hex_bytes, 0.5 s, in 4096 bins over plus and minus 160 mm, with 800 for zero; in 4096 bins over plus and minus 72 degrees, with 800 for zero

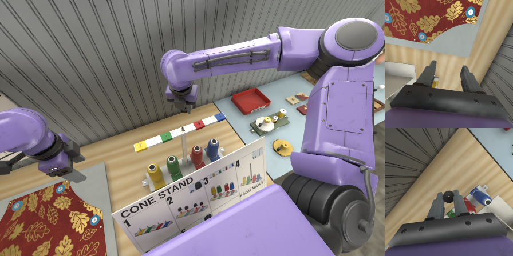R -28 433 406, 4 97 24, 98 1 -19, 25. L -349 464 183, 0 100 0, -42 0 91, 59. Base. Head -25 54. Camera 636, 0 81 59, 100 0 0

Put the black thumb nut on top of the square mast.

4FB88133988F8065C4FFF8008008008008008005E2800800800800800
